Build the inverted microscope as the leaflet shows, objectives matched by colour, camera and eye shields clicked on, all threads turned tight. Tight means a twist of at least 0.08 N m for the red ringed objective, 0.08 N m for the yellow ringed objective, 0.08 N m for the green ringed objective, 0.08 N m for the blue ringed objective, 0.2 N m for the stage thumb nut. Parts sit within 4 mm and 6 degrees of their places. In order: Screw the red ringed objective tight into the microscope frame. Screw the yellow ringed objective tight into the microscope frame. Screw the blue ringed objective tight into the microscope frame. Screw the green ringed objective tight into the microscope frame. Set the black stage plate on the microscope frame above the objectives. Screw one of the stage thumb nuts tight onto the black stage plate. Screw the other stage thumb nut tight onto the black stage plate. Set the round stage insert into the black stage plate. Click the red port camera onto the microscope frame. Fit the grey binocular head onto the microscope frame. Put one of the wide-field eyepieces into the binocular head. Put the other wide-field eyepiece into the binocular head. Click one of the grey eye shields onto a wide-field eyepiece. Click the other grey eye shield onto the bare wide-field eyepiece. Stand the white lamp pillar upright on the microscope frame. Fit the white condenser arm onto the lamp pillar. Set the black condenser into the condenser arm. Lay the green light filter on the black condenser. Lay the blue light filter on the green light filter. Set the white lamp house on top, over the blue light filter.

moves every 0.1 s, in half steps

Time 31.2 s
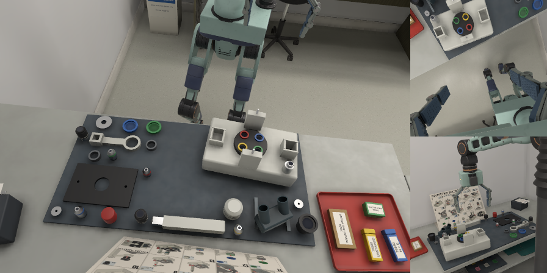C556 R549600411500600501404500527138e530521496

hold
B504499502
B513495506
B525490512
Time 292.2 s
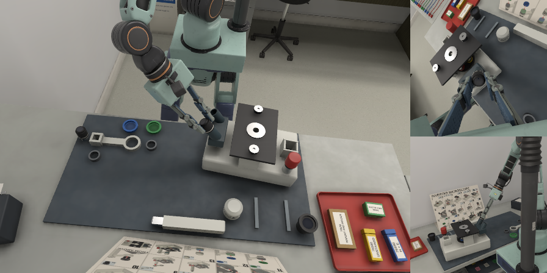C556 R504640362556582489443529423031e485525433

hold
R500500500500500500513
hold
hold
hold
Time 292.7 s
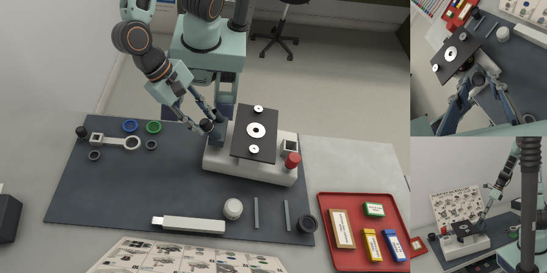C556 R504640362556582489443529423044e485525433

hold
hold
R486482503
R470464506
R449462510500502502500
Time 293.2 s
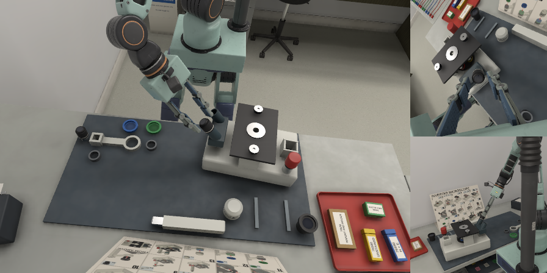C556 R501636363556582489443529423044e486524435

R427470510505506508500
R405486511509508511500
R389500515509510515500
R381512515512512519500
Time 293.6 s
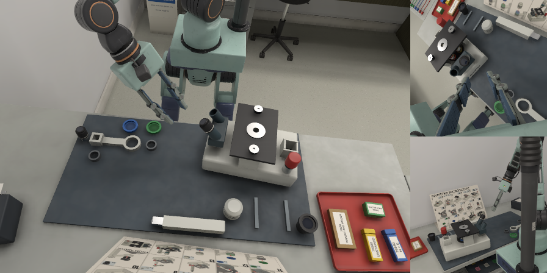C556 R485632365550586490437528427044e484524437

R381518515512512521500
R385522513512514523500
R385524513510516525506
R385526513510516527500
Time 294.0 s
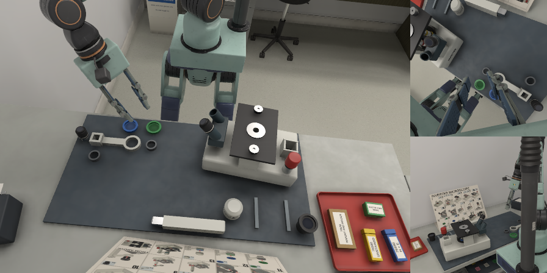C556 R456637369533594494425522438046e479527434

R385530515510516527500
R387532513508516525500
R385534513508516525500
R389540513506514524500
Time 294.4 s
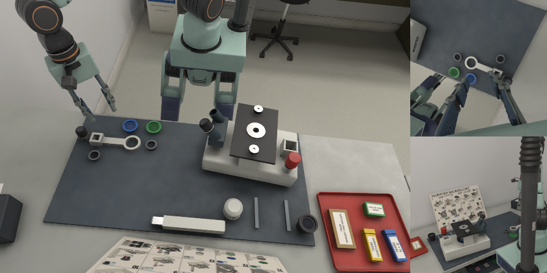C556 R433643372516599497416513447050e473530429

R394544510506512520500
R409550511503510518500
R428554508501508514500
R460548503501504508500
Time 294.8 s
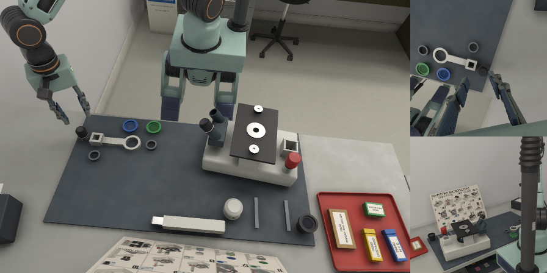C556 R412653374503600500411503455050e465537423

R486540501500502504500
R500522500
hold
R502500500
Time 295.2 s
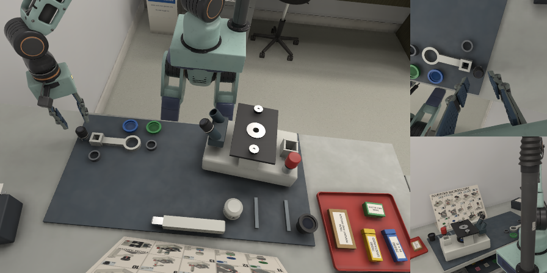C556 R408659375501600500410501457050e463539421

hold
R500504500
R500516500
R500532500
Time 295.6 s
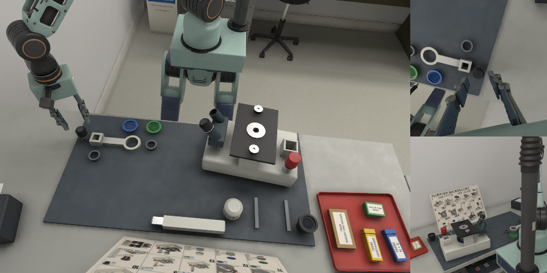C556 R408661375501600500410501457050e462539420

R500544498
R500546498
R500538500
R500528500
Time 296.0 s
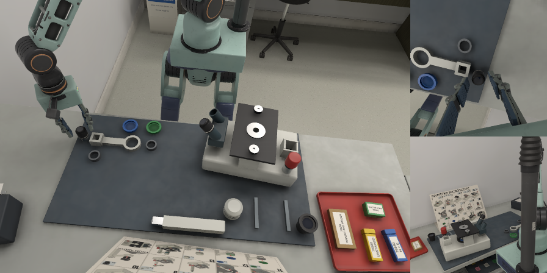C556 R408671375501600501410501457050e459543417

R500514500
R500504500
hold
hold
R500500500500500500477
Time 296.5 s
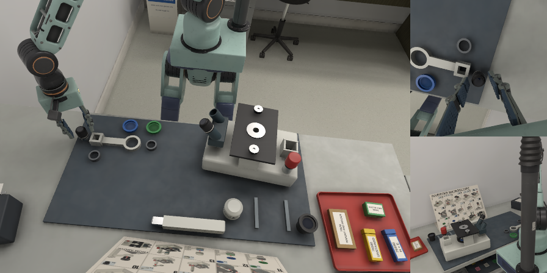C556 R408672375501600500410501457050e458544417

hold
hold
hold
hold
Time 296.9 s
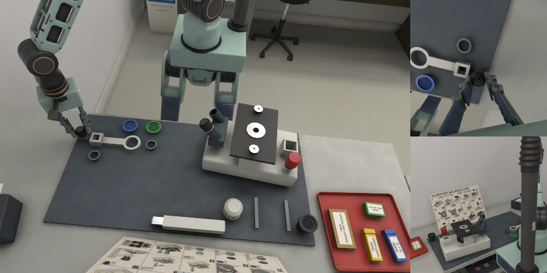C556 R408672375501600500410501457031e458544417

hold
R500500500500500500495
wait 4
R500474500
R506446502500498498500
R527422506500494494500
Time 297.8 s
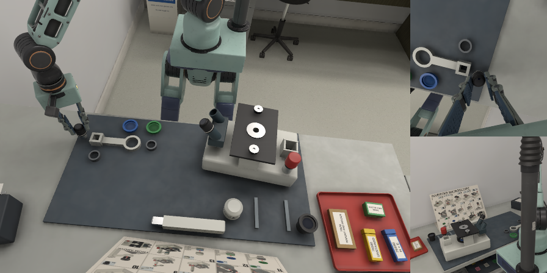C556 R409667375501600500410501456031e460541419

R549412510497492488500
R575416512497490482500
R593426513496488480500
R605438510494486478500
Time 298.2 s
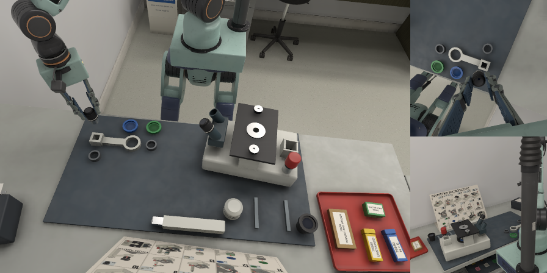C556 R424649377511599498414509450031e470531429

R611446507494486476500
R613454507494486474500
R615460505492484475500
R617462505490484475500
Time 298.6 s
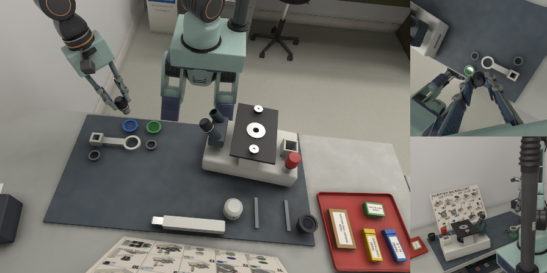C556 R445639378526596495421518441031e479525438

R619464503490484475500
R618470501490486475500
R620476501490486477500
R620480501490488479500
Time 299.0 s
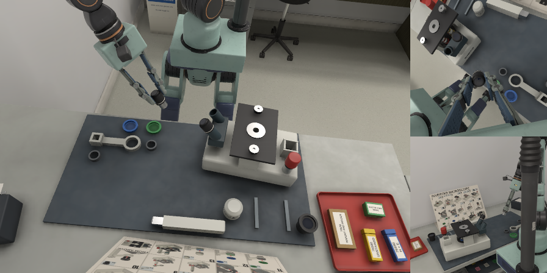C556 R474631379545589491434526430031e488522445

R622484499490490481500
R608494498493492485500
R592506497495494488500
R564518497495496492500
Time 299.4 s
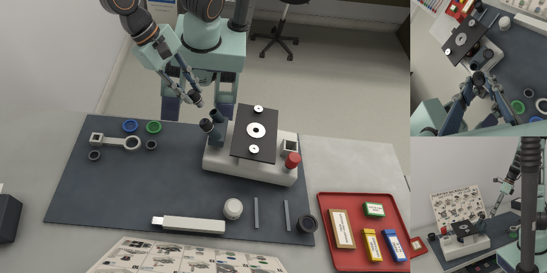C556 R498630379555583489441529425031e495520449

R536524495
R516516497
hold
hold
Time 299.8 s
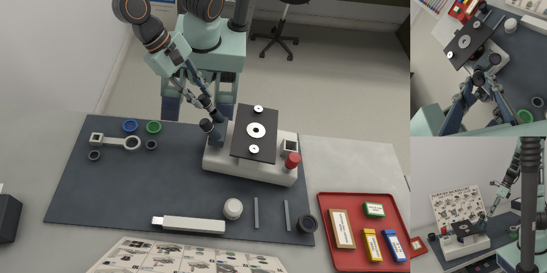C556 R503633378556582489442529424031e494521448

hold
R500502500
R502504500
R502504500
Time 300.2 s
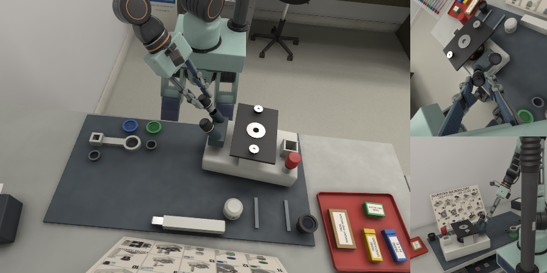C556 R503633378556582489442529424031e494521447

R504506500
R504506500
R506506500
R506508498
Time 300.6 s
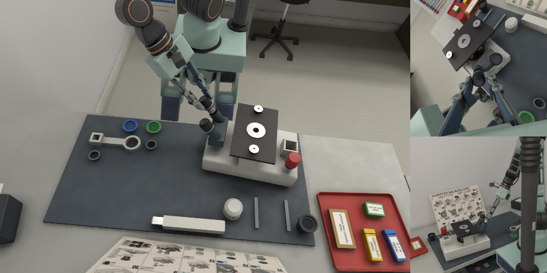C556 R504635378556582489442529424031e494521447

R506508498
R504508498
R506508500
R506508500
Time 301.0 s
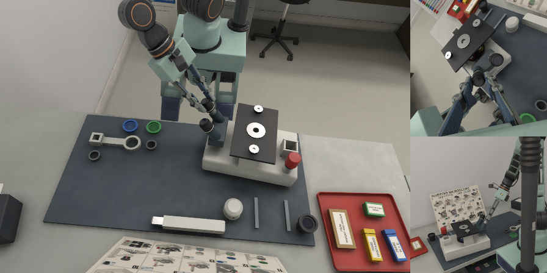C556 R505636377556582488442529424031e493521446

R504508500
R504508500
R504508500
R506508500500500500500
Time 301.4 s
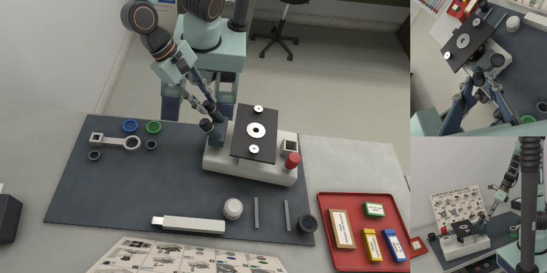C556 R506638377556582488442529424031e493521445

R506508500
R506508500
R504508500
R504508500
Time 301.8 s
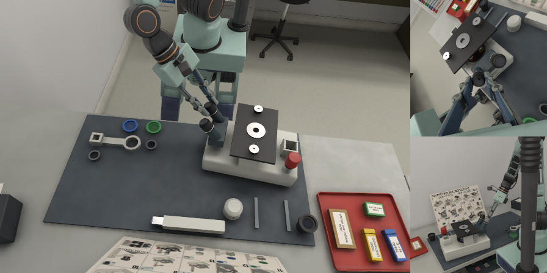C556 R508640377556582488442529424031e492521444

R500500500
hold
hold
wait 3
R500500500500500500513
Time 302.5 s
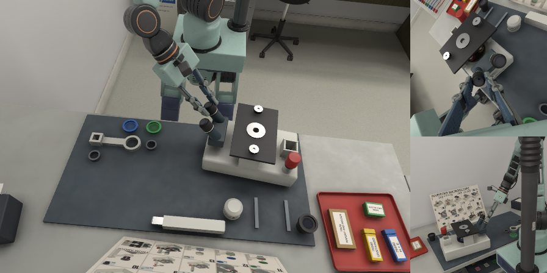C556 R508640377556582488442529424031e492521444

hold
hold
hold
hold
hold
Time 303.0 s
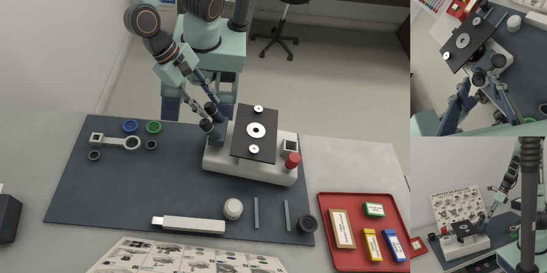C556 R508640377556582488442529424044e492521444

R486482503
R472466504
R456464503500500506500
R440478499501498514500
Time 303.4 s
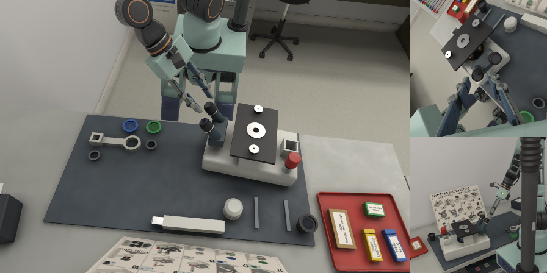C556 R502634378555583488442528424044e494521447

R421506490502494524500
R408538481504492532507
R404558475507492540500
R410568475507492544508
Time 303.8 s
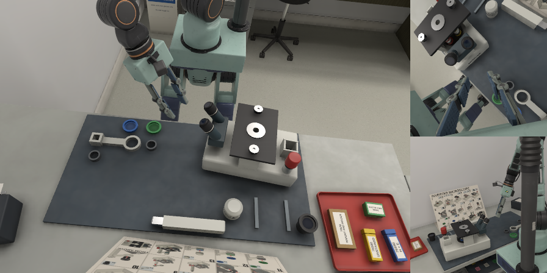C556 R483641374535593494441517421050e489522442

R418576474506492546500
R426582476505492542500
R444578480505492534500
R461572487502494526500
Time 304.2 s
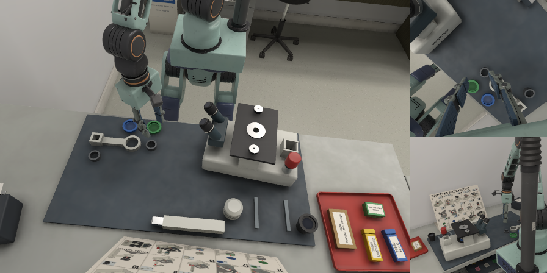C556 R466658370507600500443504418052e484527429

R479560494501498516500
R494544500
R502522502
hold
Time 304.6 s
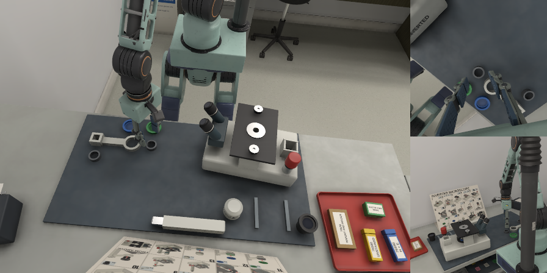C556 R464667369501600501443501418052e483530422

R500500500
hold
R500504500
R500516500
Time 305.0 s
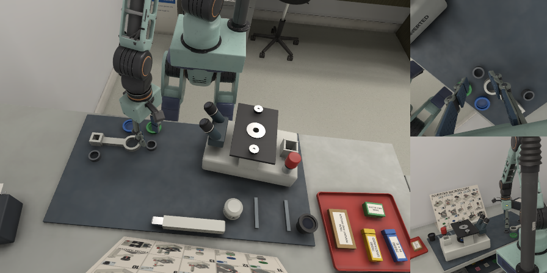C556 R464667369500600501443501418052e483530422

R500532500
R500542500
R500544500
R500538500
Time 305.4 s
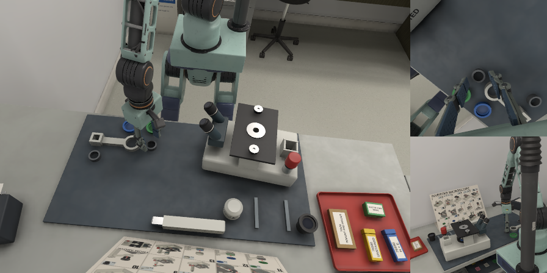C556 R464675369500600501443501418052e480534416

R500528500
R500514500
hold
hold
R502500500500500500470
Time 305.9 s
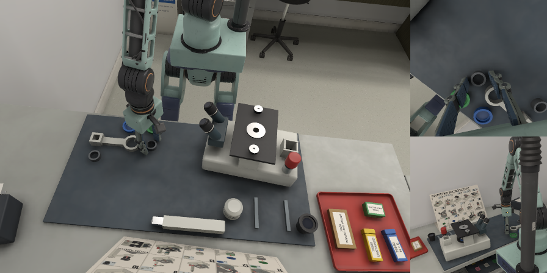C556 R464680369500600501443501418052e479536414

hold
R500500500
hold
hold
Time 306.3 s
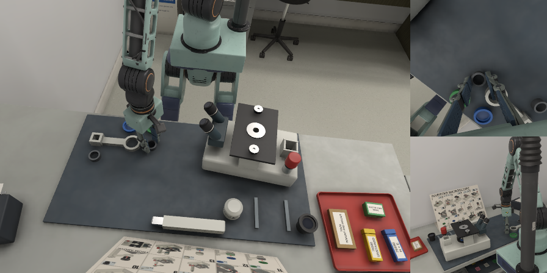C556 R464680369500600501443501418035e479536414

hold
hold
hold
R502476500
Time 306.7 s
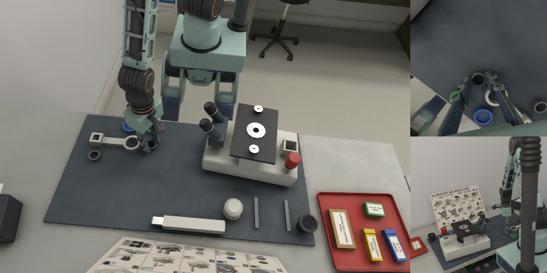C556 R464680369500600501443501418035e479536414

R506448502500500496500
R519422509497502486500
R535404513496504476500
R550400518496506468500
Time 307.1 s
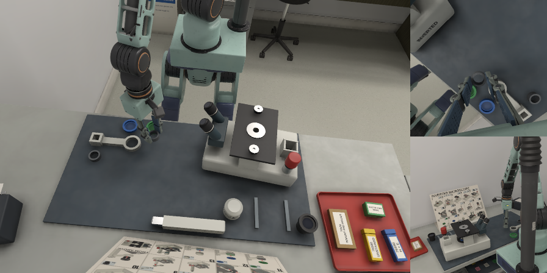C556 R468664371509600498442504418035e481528427

R560400519495508464500
R564402521495508460500
R570402521495508456500
R574410520497506458500
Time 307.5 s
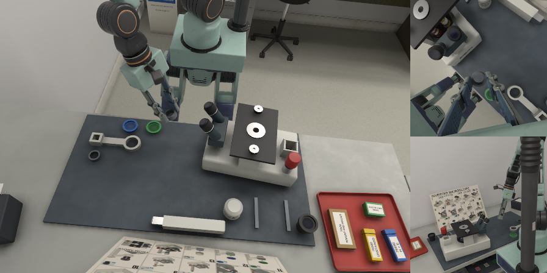C556 R482642375536593493440517422035e487523442

R580418520497506462500
R577444516498504472500
R569472511498502480500
R550502502501502486500
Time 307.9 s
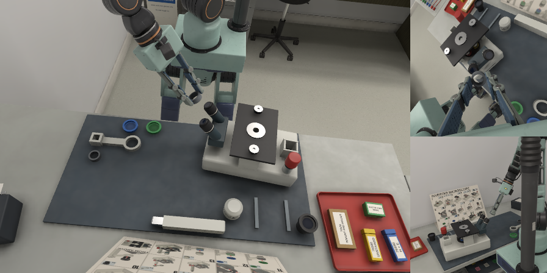C556 R498630378554584489442527423035e495520449

R530520498
R514516497
R504506500
hold
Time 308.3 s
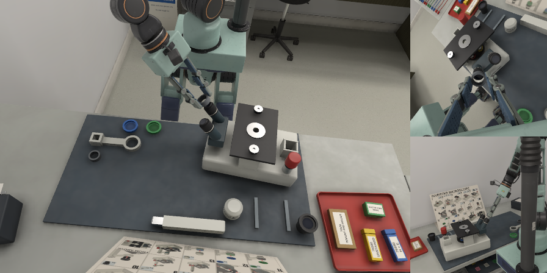C556 R502632378556582489442530424035e493521448

hold
hold
R502502500
R504504500
R506506500
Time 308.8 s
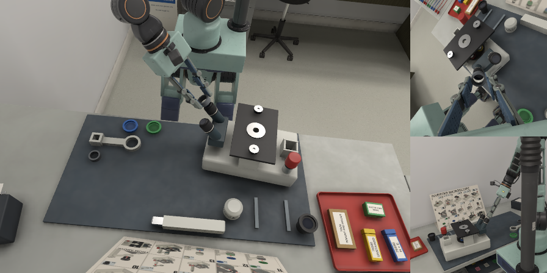C556 R503633378556582489442530424035e493521448

R504508500
R504508498
R506508498
R506508500
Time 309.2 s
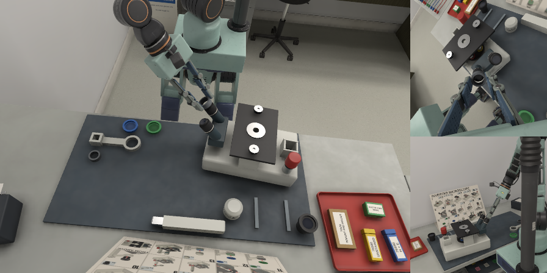C556 R504635378556582489442530424035e493521447

R506506500
R506508500
R500500500
hold
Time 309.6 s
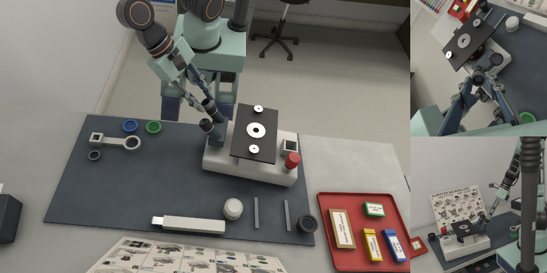C556 R504635378556582489442530424035e493521446

hold
hold
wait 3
R502502500
R502504500
